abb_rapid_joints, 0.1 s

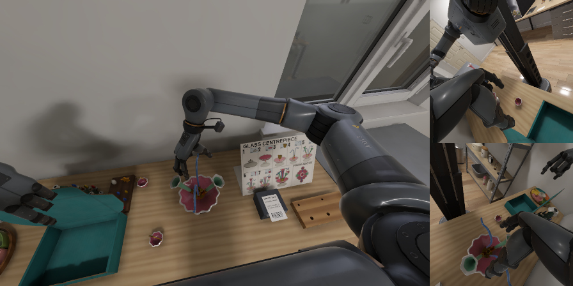R joints 71 44 -67 92 -76 82 126, 427 -5 358, -2 -29 -96, -44 86 -25, 94, tips 17 -8 123, 29 102 125, 6 102 124, -13 40 66. L joints 42 124 -50 121 150 -84 -110, 320 386 416, -1 0 -100, 46 89 0, 47, tips 17 -3 124, 27 -89 125, 6 -44 75, -13 -40 66. Torso joints 825. Base. Head -10 48. Camera 128 -14 798, 66 -12 -74, -18 -98 0
T_ROB_R: MoveAbsJ [70.7,43.8,-67.4,92.1,-75.9,82.2,125.9], vmax, fine, tool0;
T_ROB_R: g_MoveTo 93.8;
T_ROB_R: Set_thumb [16.9,-8.4,123.1];
T_ROB_R: Set_index [28.6,101.8,124.8];
T_ROB_R: Set_middle [5.6,102.1,124.5];
T_ROB_R: Set_ring [-13.1,40.1,66.4];
T_ROB_L: MoveAbsJ [41.9,124.0,-50.0,121.5,150.4,-84.3,-110.2], vmax, fine, tool0;
T_ROB_L: g_MoveTo 47.0;
T_ROB_L: Set_thumb [16.6,-3.2,123.6];
T_ROB_L: Set_index [27.4,-89.3,125.0];
T_ROB_L: Set_middle [5.6,-44.1,74.9];
T_ROB_L: Set_ring [-13.1,-40.1,66.3];
Set_torso [824.9];
Set_base [0.0,0.0,0.0];
Set_head [-10.1,48.0];

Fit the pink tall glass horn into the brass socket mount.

T_ROB_R: MoveAbsJ [66.7,54.7,-64.1,100.1,-72.1,85.5,117.1], vmax, fine, tool0;
T_ROB_R: g_MoveTo 93.5;
T_ROB_R: Set_thumb [17.0,-8.3,123.1];
T_ROB_R: Set_index [28.3,101.7,124.8];
T_ROB_R: Set_middle [5.6,102.3,124.4];
T_ROB_R: Set_ring [-13.2,40.1,66.5];
T_ROB_L: MoveAbsJ [41.9,124.1,-49.9,121.6,150.4,-84.2,-110.1], vmax, fine, tool0;
T_ROB_L: g_MoveTo 46.8;
T_ROB_L: Set_thumb [16.9,-2.8,123.6];
T_ROB_L: Set_index [27.3,-89.8,125.0];
T_ROB_L: Set_middle [5.6,-44.1,75.0];
T_ROB_L: Set_ring [-13.4,-40.1,65.6];
